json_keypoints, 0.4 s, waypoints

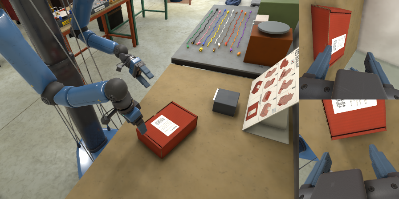R 489 -35 172, 3 21 -98, 99 -13 0, 80. L 367 196 205, 90 -12 -43, 42 -6 90, 70. Base. Camera 890 -355 763, -52 53 -67, 77 63 -9
{"right": {"points": [485.3, -59.8, 289.4, 439.2, -28.1, 172.2, 538.0, -41.2, 172.1]}, "left": {"points": [259.9, 210.0, 255.9, 386.4, 193.1, 245.3, 348.6, 198.0, 164.3]}, "base": [0.0, 0.0, 0.000]}

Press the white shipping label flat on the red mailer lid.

{"done": true}
